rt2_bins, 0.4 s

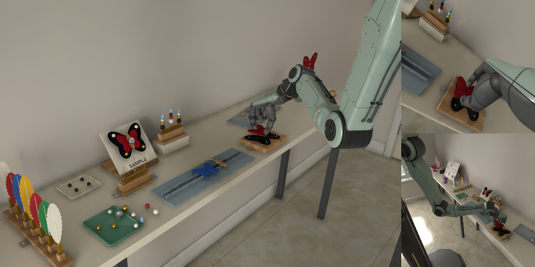R 545 -244 70, 0 0 -100, 100 3 0, 14, tips 20 33 148, 21 80 150, 8 54 76, -13 52 68. Base. Camera -185 848 694, 62 -65 -45, -71 -70 3

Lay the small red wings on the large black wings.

0 128 103 118 128 128 128 255 128 128 128 128 128 128 128 128 128 128 128 128 128 128 128
